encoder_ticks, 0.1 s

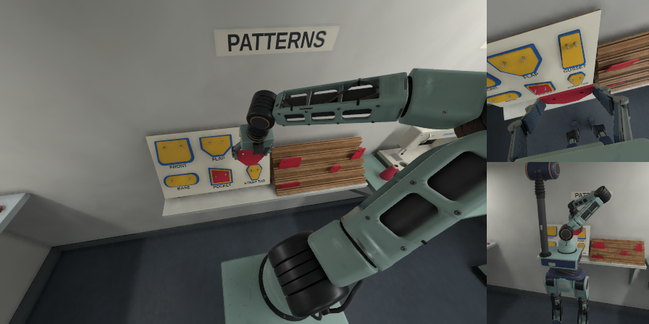R joints 80 46 108 135 -71 59 65, 438 13 318, 41 -1 -91, -1 -100 1, 106. Torso joints 437. Base. Head -10 48. Camera -3 121 772, 66 -12 -74, -18 -98 0
2956,2577,3272,3584,1244,2719,2790,106,437,0,0,2048,1933,2593

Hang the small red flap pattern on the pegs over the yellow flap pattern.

2824,2529,3234,3520,1302,2741,2820,95,436,0,0,2048,1933,2593
